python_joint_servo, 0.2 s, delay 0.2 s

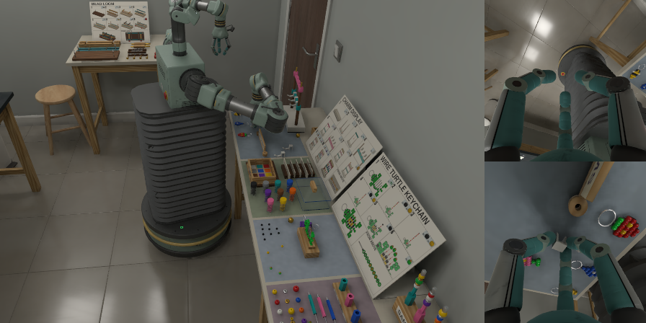R joints 72 42 -76 133 -142 125 66, 358 -168 829, 0 0 -100, -93 36 0, 12, tips 0 -24 148, 7 5 147, -8 5 147. L joints 149 64 -125 128 157 -113 -127, 328 318 1036, 0 0 -100, 76 -65 0, 32, tips 0 24 146, 21 -12 147, -21 -12 147. Torso joints 277. Base. Camera -349 -1696 1867, 31 73 -61, 93 -36 3
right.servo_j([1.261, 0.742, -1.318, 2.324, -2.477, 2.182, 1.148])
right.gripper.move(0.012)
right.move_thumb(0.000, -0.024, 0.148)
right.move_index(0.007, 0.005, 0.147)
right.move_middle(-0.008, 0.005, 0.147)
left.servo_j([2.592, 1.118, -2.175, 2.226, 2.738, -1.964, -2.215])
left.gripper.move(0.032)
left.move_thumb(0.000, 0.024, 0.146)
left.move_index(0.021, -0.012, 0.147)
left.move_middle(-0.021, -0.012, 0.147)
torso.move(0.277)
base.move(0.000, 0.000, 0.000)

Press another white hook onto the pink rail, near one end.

right.servo_j([1.462, 0.731, -1.250, 2.231, -2.312, 2.284, 1.040])
right.gripper.move(0.000)
right.move_thumb(0.000, -0.019, 0.146)
right.move_index(0.005, 0.002, 0.146)
right.move_middle(-0.006, 0.001, 0.145)
